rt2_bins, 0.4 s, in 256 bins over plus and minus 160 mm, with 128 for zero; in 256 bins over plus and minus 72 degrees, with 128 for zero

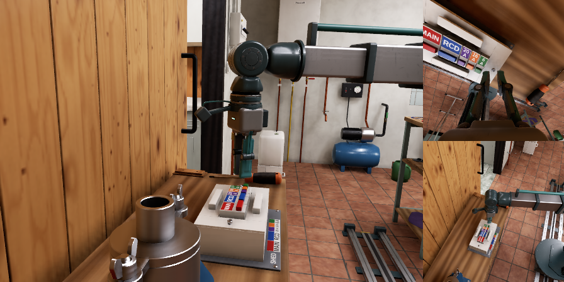R 701 223 102, 1 0 -100, 53 -85 1, 15. Camera 629 918 309, 19 -96 -21, -98 -20 2

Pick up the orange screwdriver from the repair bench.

0 128 128 156 128 128 128 214
